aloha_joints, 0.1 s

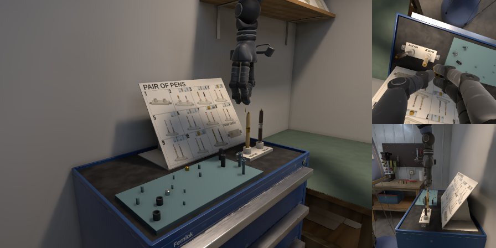R joints 125 51 -123 121 -75 16 63, 646 -316 213, 0 1 -100, -6 100 1, 0, tips 0 -10 177, 15 9 178, -15 9 177. Torso joints 820. Base. Camera 304 400 312, 62 -75 -23, -77 -63 -2
[2.189, 0.888, -2.153, 2.118, -1.302, 0.277, 1.095, 0.00, 0.000, -0.010, 0.177, 0.015, 0.009, 0.178, -0.015, 0.009, 0.177, 0.820, 0.000, 0.000, 0.000]

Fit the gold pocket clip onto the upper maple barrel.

[2.196, 0.897, -2.158, 2.094, -1.319, 0.277, 1.042, 0.00, 0.000, -0.007, 0.176, 0.015, 0.007, 0.177, -0.015, 0.008, 0.177, 0.819, 0.000, 0.000, 0.000]
